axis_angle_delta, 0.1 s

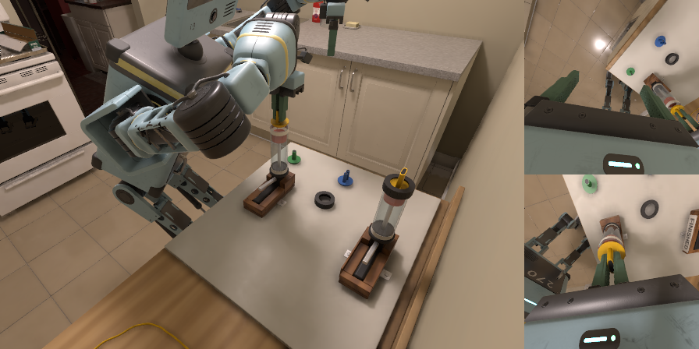R 401 -99 281, -2 0 -100, 90 -44 -2, 9. L 517 189 378, 0 0 -100, 0 -100 0, 110. Base. Camera 516 -781 657, -18 74 -64, 98 21 -4

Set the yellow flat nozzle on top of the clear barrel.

right position: -0.1 0.0 -1.1; rotation: -0.08 -1.00 0.00 0.5; gripper: 0.1
left position: 0.0 0.0 0.0
base: 0.0 0.0 0.0
